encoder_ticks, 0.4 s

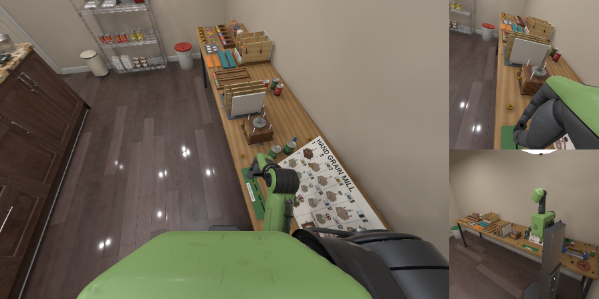R joints -14 -6 141 -88 15, 379 -115 233, 6 26 -96, 97 -23 -1, 3, tips 16 34 124, 16 60 125, 6 44 66, -10 42 59. Torso joints 923. Base. Head 0 58. Camera 121 0 803, 53 0 -85, 0 -100 0
1891,1978,3652,1046,2220,3,16,34,124,16,60,125,6,44,66,-10,42,59,923,0,0,2048,2048,2707

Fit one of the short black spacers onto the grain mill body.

1885,1977,3659,1047,2219,0,17,38,123,17,55,124,6,45,65,-10,42,59,923,48,0,2038,2048,2707
